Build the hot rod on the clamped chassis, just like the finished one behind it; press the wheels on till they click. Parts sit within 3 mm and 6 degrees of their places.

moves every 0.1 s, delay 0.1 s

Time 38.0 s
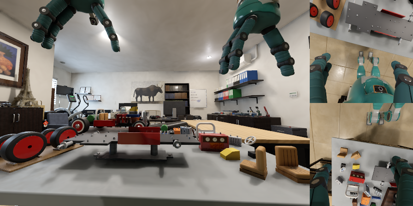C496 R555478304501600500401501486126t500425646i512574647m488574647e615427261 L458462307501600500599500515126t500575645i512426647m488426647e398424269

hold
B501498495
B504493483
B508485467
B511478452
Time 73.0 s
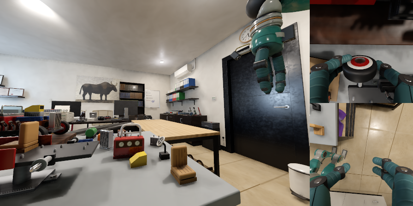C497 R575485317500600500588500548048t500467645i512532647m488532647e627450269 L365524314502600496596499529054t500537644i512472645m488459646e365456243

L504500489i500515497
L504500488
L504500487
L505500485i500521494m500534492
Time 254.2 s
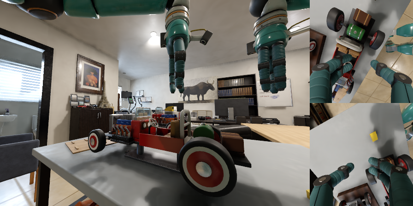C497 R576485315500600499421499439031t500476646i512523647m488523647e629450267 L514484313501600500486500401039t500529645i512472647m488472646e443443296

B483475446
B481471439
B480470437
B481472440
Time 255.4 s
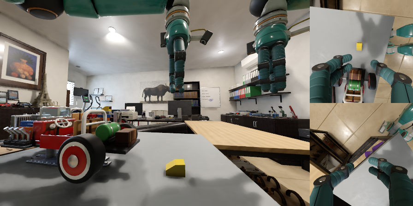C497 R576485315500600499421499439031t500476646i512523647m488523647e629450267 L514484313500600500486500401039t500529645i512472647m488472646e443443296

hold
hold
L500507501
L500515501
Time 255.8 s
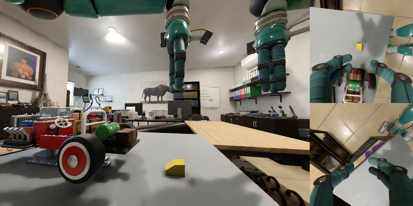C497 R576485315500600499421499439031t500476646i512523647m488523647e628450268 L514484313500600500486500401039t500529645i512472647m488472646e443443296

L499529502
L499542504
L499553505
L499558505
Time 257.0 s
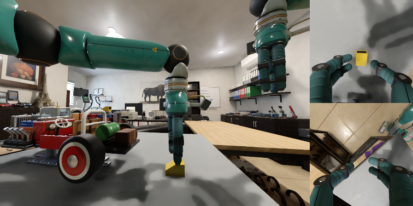C496 R576485315499600499421499439031t500476646i512523647m488523647e628450268 L513525317500600500485500401039t500529645i512472647m488472646e440465302

L500501500
L500504500
L499507500e500500500
L499513500
L500516501
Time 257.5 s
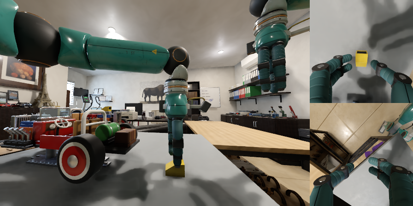C497 R576485315499600499421499439031t500476646i512523647m488523647e628450268 L513527317500600500485500401039t500529645i512472647m488472646e440466302

L500515500
L500509500
L500505500
Lt500496500i500504500m500504500
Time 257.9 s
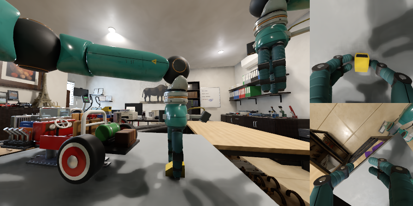C497 R576485315500600499421499439031t500476646i512523647m488523647e628450267 L513533317500600500485500401039t500529645i512472647m488472646e440469302

L500500500t500495500i500505500m500505500
Lt500495500i500505500m500505500
Lt500495500i500505500m500505500
Lt500495500i500505500m500505500
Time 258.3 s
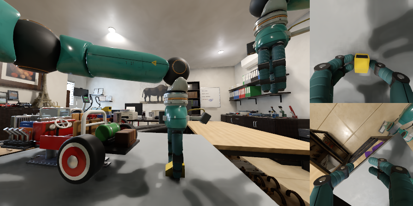C497 R576485315500600499421499439031t500476646i512523647m488523647e628450267 L513533317500600500485500401031t500524645i512476646m488476646e440469302

Lt500495500i500505500m500505500
Lt500499500i500501500m500501500
Lt500494498i500504499m500504499
Lt500488495i500508497m500508497
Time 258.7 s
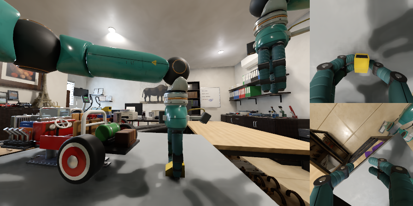C496 R576485315500600499421499439031t500476646i512523647m488523647e628450267 L513533317500600500485500401025t500522646i512479647m488479647e440469302

Lt500484494i500512496m500511496
L500499500m500511496
L500494500i500512496m500512496
L500486500
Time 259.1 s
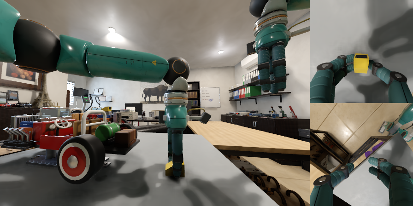C497 R576485315500600499421499439031t500476646i512523647m488523647e628450267 L513533317500600500485500401023t500520645i512480647m488480646e440469302

L500473500
L500462500
L499456501
L497454501499498500500
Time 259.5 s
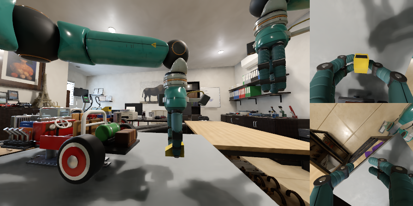C497 R576485315500600499421499439031t500476646i512523647m488523647e628450267 L513520317500600500485500401023t500520645i512480646m488480646e440463302

L489458502499492500500
L478464504500483500500
L466473507500472500500
L457479509500463500500e464483490
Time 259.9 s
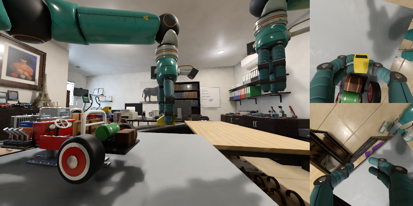C496 R576485315499600499421499439031t500476646i512523647m488523647e628450267 L506503318501600500504500400023t500520645i512480646m488480646e436454300

L451484509500459500500
L450485509500458500500
L449486510499458501500
L450486510499459501500
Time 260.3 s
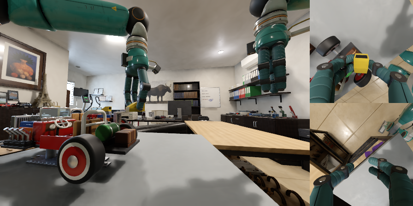C496 R576485315499600499421499439031t500476646i512523647m488523647e628450267 L485495322501600500561500421023t500520645i512480646m488480646e418448295

L450485510500459500500
L449485509500458500500e469489479
L450486509500458501500
L450485510500458501500
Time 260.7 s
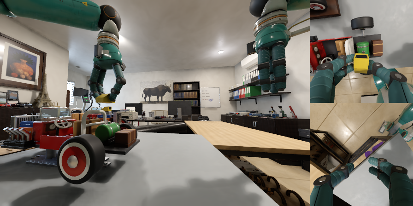C496 R576485315499600499421499439031t500476646i512523647m488523647e628450267 L462489327501600500596499473023t500520645i512480646m488480646e403444286

L450486510500459500500
L449486510500459500500
L449485510500459501500
L450485509500459501500e488492484
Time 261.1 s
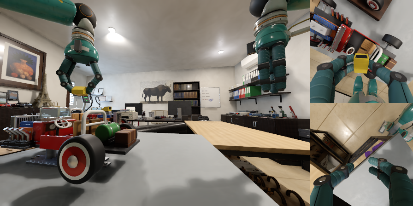C496 R576485315499600499421499439031t500476646i512523647m488523647e628450267 L440483331501600500594499535023t500520645i512480646m488480646e393442278

L450485510500458500500
L450486509500458500500
L453489509500460501500
L458494508500463501500
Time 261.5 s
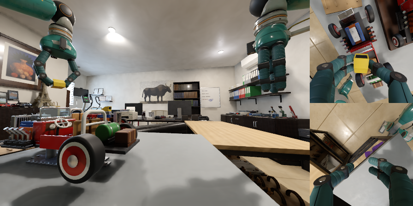C496 R576485315499600499421499439031t500476646i512523647m488523647e628450268 L418476336501600500554500584023t500520645i512480646m488480646e388440272

L469503506500472501500
L479513504500482501500
L488522502
L494527501
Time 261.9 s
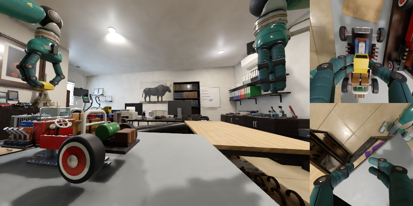C496 R576485315499600499421499439031t500476646i512523647m488523647e628450268 L406479338500600500520500598023t500520645i512480646m488480646e386441270

L498529501500500500500
L500529500e494507497
L500524500
L500516500
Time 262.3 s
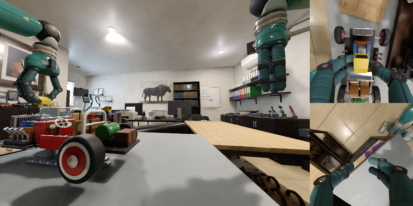C497 R576485315499600499421499439031t500476646i512523647m488523647e628450267 L405492339500600500519500598023t500520645i512480646m488480646e382445269

L500508500
hold
L501500500
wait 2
L501503501499501500500
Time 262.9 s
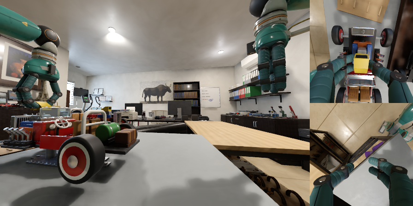C496 R576485315500600499421499439031t500476646i512523647m488523647e628450268 L405495339500600500519500598023t500520645i512480646m488480646e381447269

L501507501498501501500
L501509501
L500508500499500500500
L500506500
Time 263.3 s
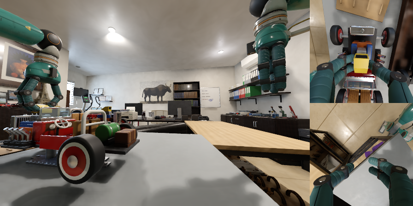C497 R576485315500600499421499439031t500476646i512523647m488523647e628450267 L405498339499600498520502598023t500520645i512480646m488480646e382448270

L500506500
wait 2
Lt500489496i500509497m500509497
Lt500496499i500503499m500503499
Lt500501500i500499500m500499500
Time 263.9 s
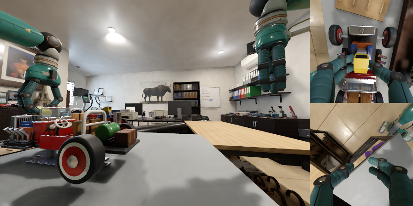C496 R576485315499600499421499439031t500476646i512523647m488523647e628450268 L405499339500600498520502598024t500520645i512479646m488479646e382448270

Lt500502500i500498500m500498500
Lt500503500i500497500m500497500
Lt500504500i500497500m500497500
hold
Lm500498500
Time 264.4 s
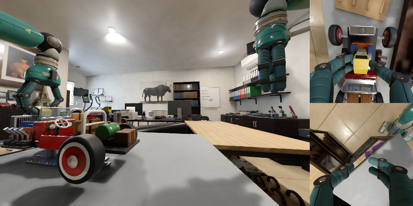C497 R576485315500600499421499439031t500476646i512523647m488523647e628450267 L405500339500600497520503598031t500524645i512476647m488476647e382449270

L500499500t500502500i500499500
L500494500
L500488498t500504500i500496500m500496500
L499480490t500512500i500488500m500488500
L498473480t500512500i500488500m500488500
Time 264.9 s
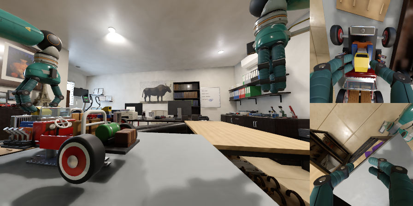C497 R576485315500600499421499439031t500476646i512523647m488523647e628450267 L405497339500600497520503598036t500527645i512474647m488474647e382448270

L498469467
L497468457
L496468452i500498500
L496469453
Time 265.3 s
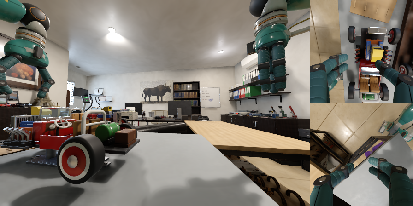C497 R576485315499600499421499439031t500476646i512523647m488523647e628450267 L404484325500600498520502598058t500538645i512463647m488463647e377444260

L497472459
L498477466e493495476
L498484476
L499491486
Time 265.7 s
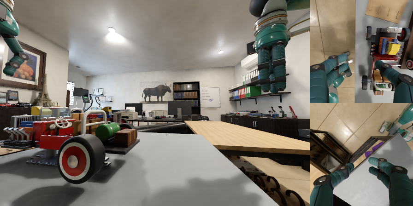C496 R576485315499600499421499439031t500476646i512523647m488523647e628450268 L402472307499600498520502598059t500539645i512462647m488462647e371442247

L499496494
hold
L500500500500500500500
hold
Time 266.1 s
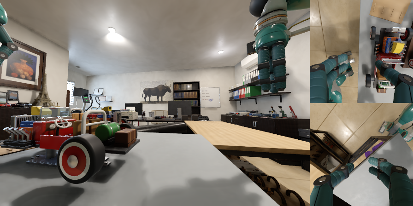C497 R576485315499600499421499439031t500476646i512523647m488523647e628450268 L402469303500600498520502598059t500539645i512462647m488462647e371441244

hold
hold
hold
hold
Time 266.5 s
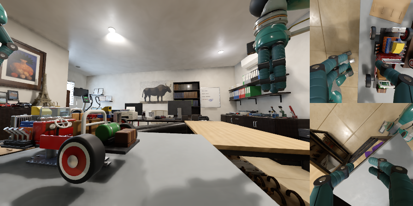C496 R576485315500600499421499439031t500476646i512523647m488523647e628450268 L402469303499600498521502598059t500539645i512462647m488462647e371441244

hold
hold
hold
hold
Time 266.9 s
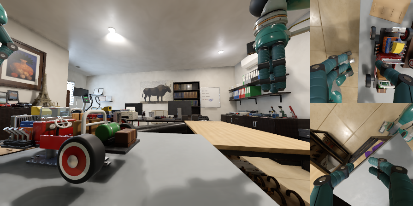C497 R576485315500600499421499439031t500476646i512523647m488523647e628450268 L402469303499600498521502598059t500539645i512462647m488462647e371441244

done
